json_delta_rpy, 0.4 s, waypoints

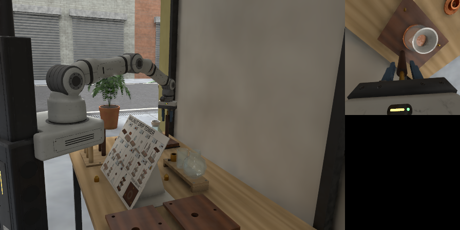R 802 56 869, 0 0 -100, -34 94 0, 40. Base. Camera -591 -984 1293, 79 57 -22, 59 -81 3

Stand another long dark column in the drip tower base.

{"arm": {"position": {"x": -6.7, "y": 0.9, "z": 85.4}, "rotation": {"roll": 0.0, "pitch": 0.0, "yaw": 2.0}}, "base": {"forward": 0.2, "left": 0.0, "turn_left": 0.0}}
